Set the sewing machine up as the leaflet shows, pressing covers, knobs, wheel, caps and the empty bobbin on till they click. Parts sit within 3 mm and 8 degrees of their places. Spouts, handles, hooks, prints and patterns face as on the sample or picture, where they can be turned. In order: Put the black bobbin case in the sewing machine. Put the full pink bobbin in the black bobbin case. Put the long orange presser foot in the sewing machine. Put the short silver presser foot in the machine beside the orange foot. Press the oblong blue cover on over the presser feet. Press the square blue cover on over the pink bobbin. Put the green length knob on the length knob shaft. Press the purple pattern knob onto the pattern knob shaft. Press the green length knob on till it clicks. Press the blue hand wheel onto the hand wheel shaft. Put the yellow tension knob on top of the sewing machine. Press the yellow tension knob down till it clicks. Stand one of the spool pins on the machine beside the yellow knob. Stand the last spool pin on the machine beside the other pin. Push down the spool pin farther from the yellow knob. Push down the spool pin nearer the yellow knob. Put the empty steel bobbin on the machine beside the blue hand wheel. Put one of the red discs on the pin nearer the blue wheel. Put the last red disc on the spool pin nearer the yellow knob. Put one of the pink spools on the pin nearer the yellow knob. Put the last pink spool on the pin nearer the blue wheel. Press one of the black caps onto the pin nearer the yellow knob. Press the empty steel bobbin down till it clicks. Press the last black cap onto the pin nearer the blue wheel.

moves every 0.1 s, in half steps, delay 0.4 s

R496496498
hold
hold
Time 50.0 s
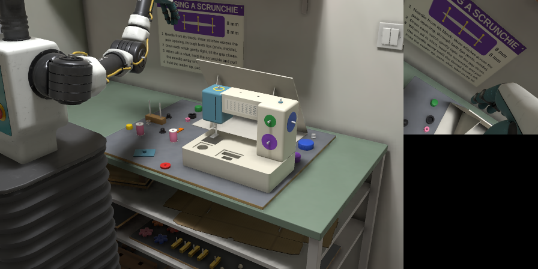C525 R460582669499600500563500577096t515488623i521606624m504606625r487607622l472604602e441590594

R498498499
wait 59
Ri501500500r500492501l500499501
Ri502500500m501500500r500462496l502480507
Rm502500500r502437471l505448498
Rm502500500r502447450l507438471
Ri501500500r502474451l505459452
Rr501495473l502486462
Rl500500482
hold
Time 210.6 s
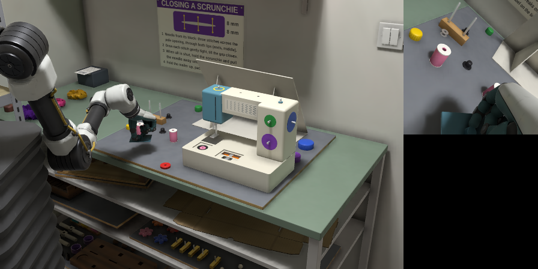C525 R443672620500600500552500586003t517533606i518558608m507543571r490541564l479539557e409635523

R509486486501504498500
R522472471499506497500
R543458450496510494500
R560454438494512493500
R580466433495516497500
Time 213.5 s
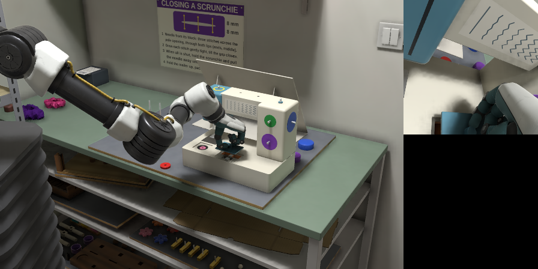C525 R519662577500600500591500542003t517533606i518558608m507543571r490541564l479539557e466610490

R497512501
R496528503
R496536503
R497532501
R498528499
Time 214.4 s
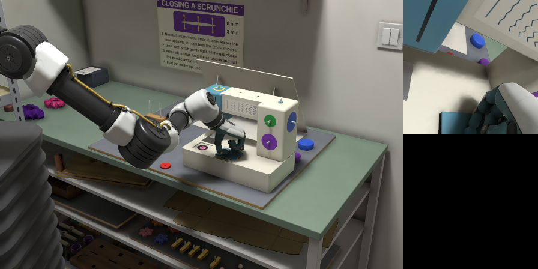C525 R519669577499600500591500542003t517533606i518558608m507543571r490541564l479539557e461615493

R498538499
hold
hold
hold
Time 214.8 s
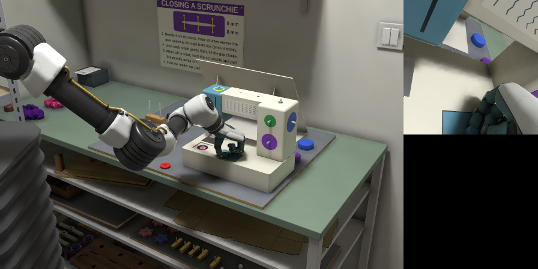C525 R519670577501600502591498542002t517533605i519558606m507543571r490541564l479539557e460616494

R498518499t500501501i500497501
R498502499t501503500i501495500m500500498r500500498l500500499
R498494499t501505499i501493499m500500497r500500497l501500498
R497492501m500500497l501501498
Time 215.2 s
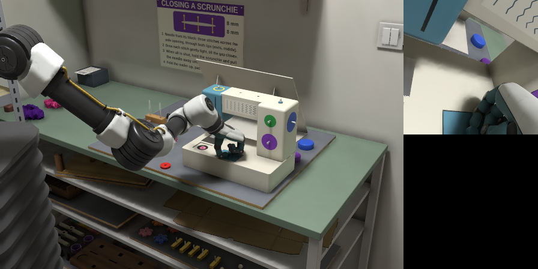C525 R519671577502600502591498542003t517533604i519558606m507543571r490541564l479539557e460616494

R496492500m500500497r500500497l501501498
Rt501506497m500500497l500501498
Rm500500497r500501497l500500498
hold
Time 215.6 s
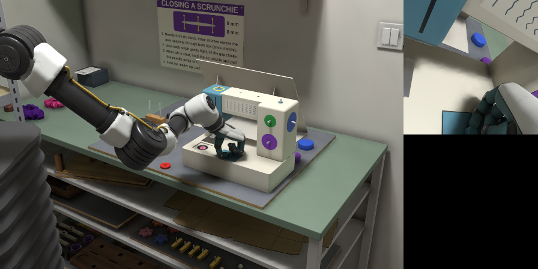C525 R519670577500600501591500542002t517533606i519557607m507543570r490541562l479540556e461615493

Rm500501498r500501498l500501498
hold
R497494501
Rm500501498r500501499l500500499
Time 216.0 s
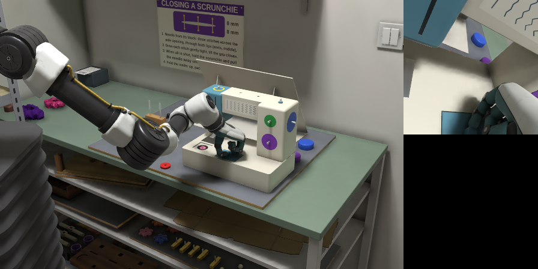C525 R519670577500600501591500542002t518533606i518558608m507543566r490541559l479541554e462615492

R497492501
hold
hold
R497494501
hold
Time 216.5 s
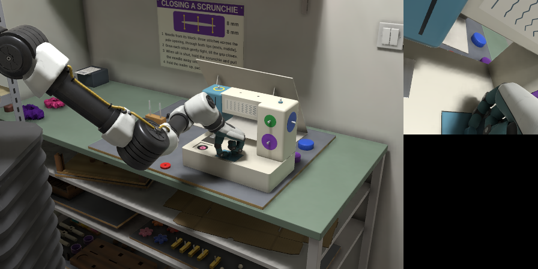C525 R519670577500600501591500542002t518534606i518558608m507545564r490542557l478542552e462615492

hold
hold
hold
hold
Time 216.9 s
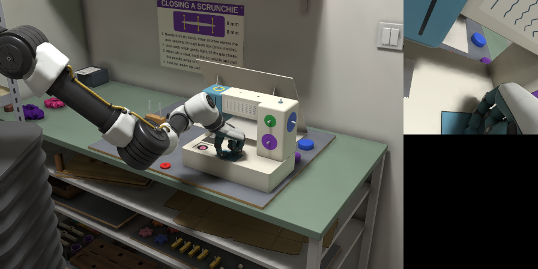C525 R519670577500600501591500542003t518534606i518558608m507545562r490542556l478541551e462615492

hold
hold
Rt500503499i501496498
Rt501500500i500499500
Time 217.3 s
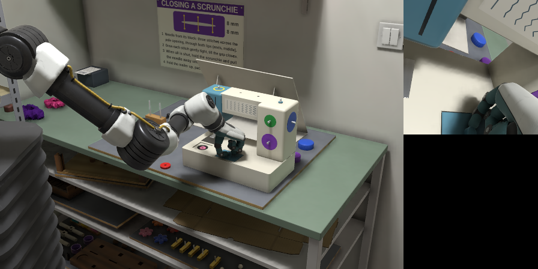C525 R519670577500600501591500542003t518534606i518558608m507545562r490542556l478541551e461615492

Rt500498501i500502500
Rt500496500i499505500
Rt500493500i499509499m500499503r500499502l500500501
Rt500494500m500499506r500499504l500499504
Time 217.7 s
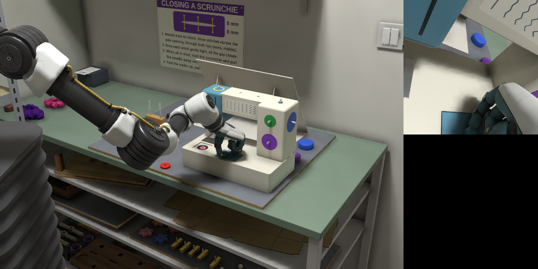C525 R519669577500600501591500542003t517533607i518558608m507545562r490542556l478541551e462615492

Rt500498499i500504499r500499503l500499503
Rm500500506r500499506l501498505
R496488498m500500506r500499505l501500503
R496470500r500499505l500501503
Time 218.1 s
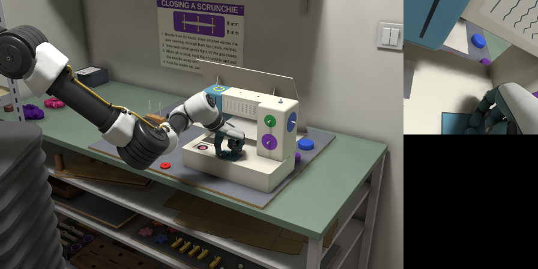C525 R518669578500600501591500542010t517529607i518563608m507545563r490542557l478541551e462615493

R486458502499498497500i500501500m500500503r500500502l500500502
R469456505498496495500t500499500r500500501l501499502
R438466504497496488500r500500501l501499501
R410472504499496479500
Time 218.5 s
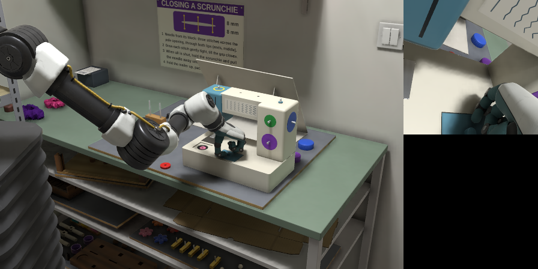C525 R518669577500600501591500542013t517527606i518567607m507544571r490540563l478539557e462614492

R391478493501498474500l500500501
R388480481502500472500
R403482470502504477500
R426488470503504484500
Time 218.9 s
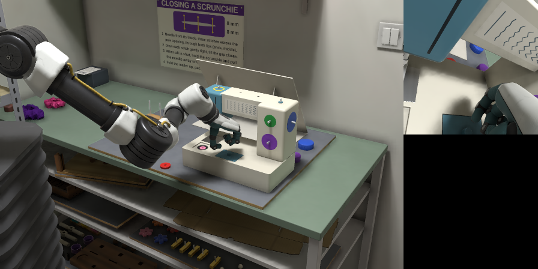C525 R514662578504600500590497544014t517526606i518568607m507544574r490540566l479539559e463613490

R454492476502504490500
hold
hold
hold
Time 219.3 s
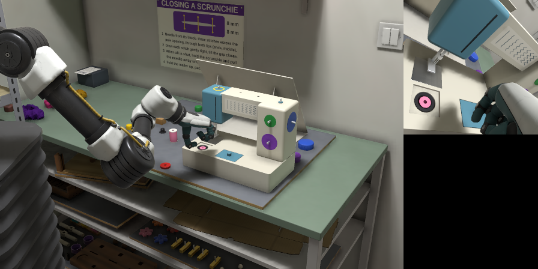C525 R494658575520598501588481544015t518526606i518568607m507544574r490540566l479539560e452623484

hold
R497498501
hold
R497500501
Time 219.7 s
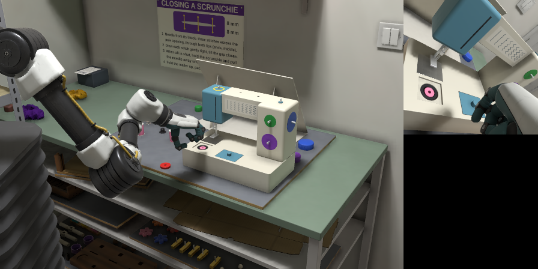C525 R489657572525597502588477542015t518526606i518568607m507544574r490540566l479539560e447626481

R496500503
R496500503
hold
hold
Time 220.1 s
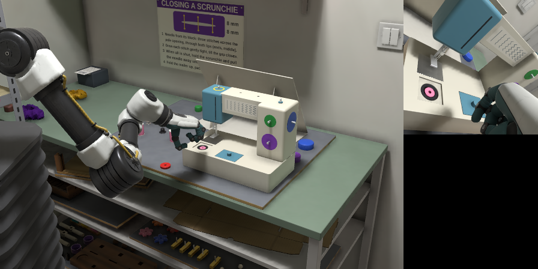C525 R489657572525597502588477542015t518526606i518568607m507544574r490540566l479539560e447626481

hold
hold
hold
B504501500
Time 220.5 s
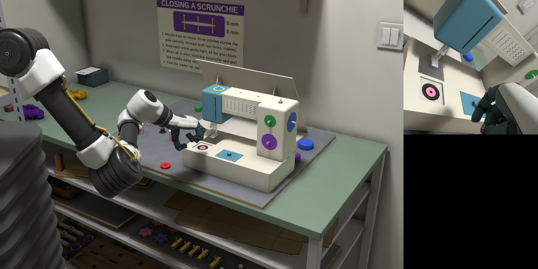C525 R489658573525597502588477542015t518526606i518568607m507544574r490540566l479539560e446627482

B513504500
B523508500
B533512500
B540514500
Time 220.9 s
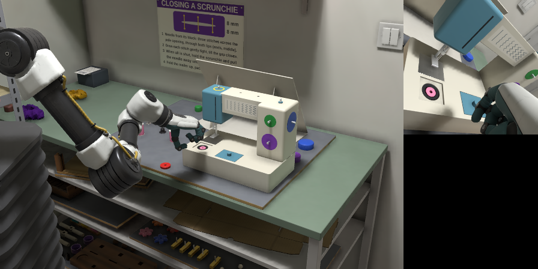C525 R489658573524597502588477542015t518526606i518568607m507544574r490540566l479539560e446627482

B546516501
B549517501
B552518500
B550517500
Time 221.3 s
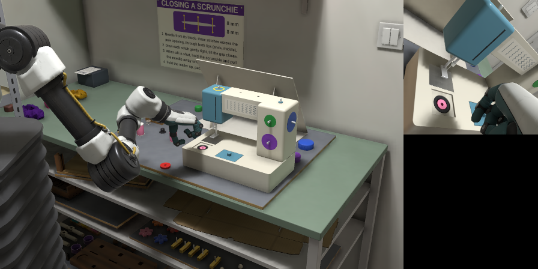C525 R486658583524597502588477542015t518526606i518568607m507544574r490540566l479539560e444627491

B547516500
B541514501
B535512500
B526509500
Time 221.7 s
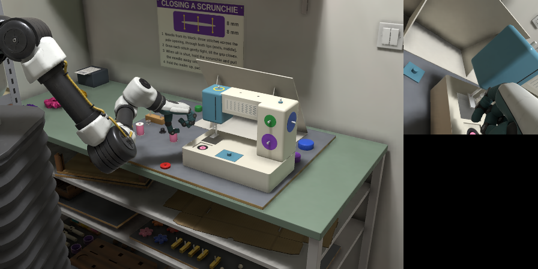C525 R481658607525597502588477542015t518526606i518568607m507544574r490540566l479539560e438627516

B516505500
hold
hold
hold
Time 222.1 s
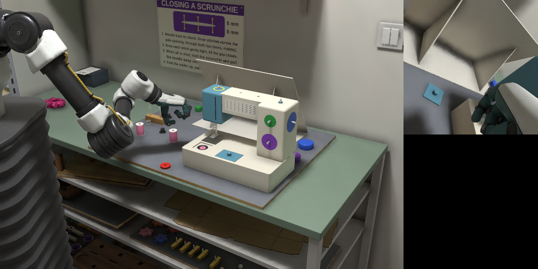C525 R477658622524597501588477542015t518526606i518568607m507544574r490540566l479539560e435627528

hold
hold
hold
hold
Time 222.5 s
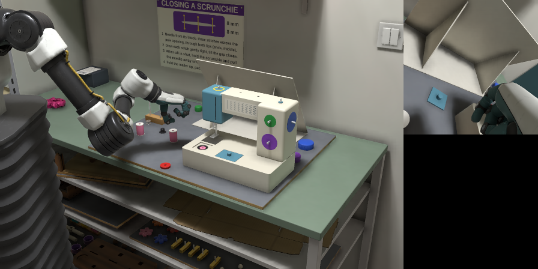C525 R477658624524597502588477542015t518526606i518568607m507544574r490540566l479539560e435626532

hold
hold
hold
hold
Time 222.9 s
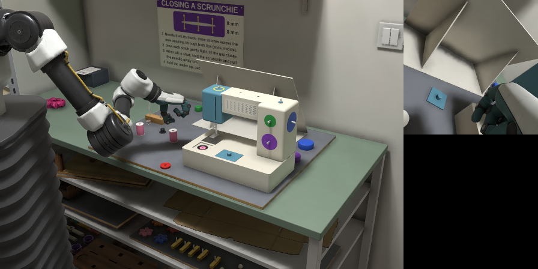C525 R477658624525597502588477542015t518526606i518568607m507544574r490540566l479539560e434627533

hold
hold
hold
hold
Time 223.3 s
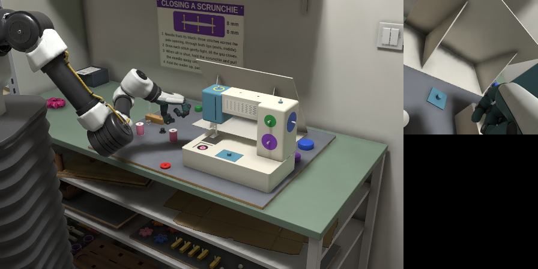C525 R477658624524597502588477542015t518526606i518568607m507544574r490540566l479539560e434627533

hold
hold
R508504515498498504500
R523514531495496506500
